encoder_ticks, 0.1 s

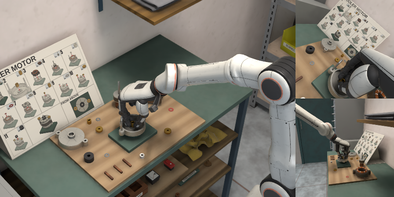R joints 7 9 117 30 22 -53, 647 -11 84, 5 1 -100, 98 17 5, 6, tips 22 50 176, 33 77 178, 9 78 177, -15 61 80, -31 59 73. Torso joints 411. Camera -165 944 1325, 46 -59 -67, -78 -63 2
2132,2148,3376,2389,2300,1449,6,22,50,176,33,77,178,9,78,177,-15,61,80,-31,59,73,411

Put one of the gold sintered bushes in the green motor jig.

2132,2149,3375,2389,2300,1446,0,22,54,176,33,75,178,9,76,177,-15,61,80,-31,59,73,411
